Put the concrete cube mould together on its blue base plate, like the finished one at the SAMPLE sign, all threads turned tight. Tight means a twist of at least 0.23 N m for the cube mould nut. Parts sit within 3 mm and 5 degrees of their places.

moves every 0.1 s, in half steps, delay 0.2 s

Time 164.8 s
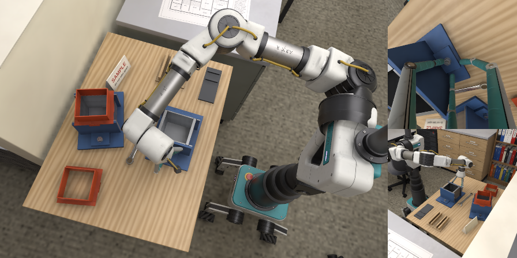C568 R495739314504599517403508475045t500469700i525514699m476514699e535637374

hold
Rt500504499
hold
Rt500504499
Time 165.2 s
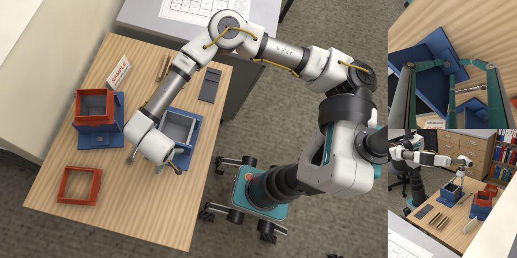C568 R495739314505598517403509476045t500469700i525514699m476514699e535637373

Rt500505499
hold
hold
R501476492502500501500t500506499
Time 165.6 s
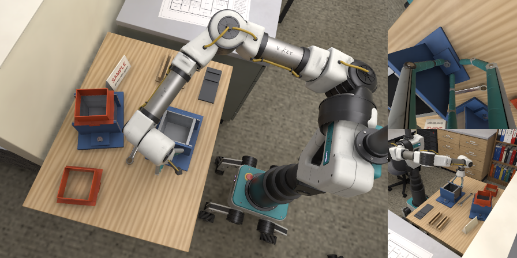C568 R495739314505598517403509476045t500470699i525514699m476514699e535637373

R499458485
R501460462503500499500
R502484441504500499500t500500501
R504512431t500497501
